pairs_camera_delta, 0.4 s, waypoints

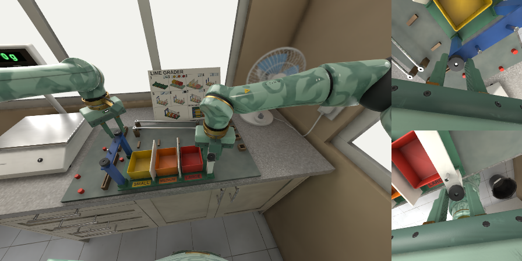R 55 88 453, 0 72 69, 100 4 -4, 31. L -297 6 492, 0 72 70, -67 52 -53, 31. Base. Camera 532, 0 -72 -69

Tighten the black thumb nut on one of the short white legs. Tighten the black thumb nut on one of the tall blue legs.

R: position x=+0 y=-1 z=+0 rotation rx=-0.1 ry=-9.0 rz=-8.6 grip=-31 | L: position x=+0 y=+0 z=-1 rotation rx=-0.1 ry=-8.8 rz=-8.5 grip=-31 | base forward=+0 left=+0 turn_left=+0.0
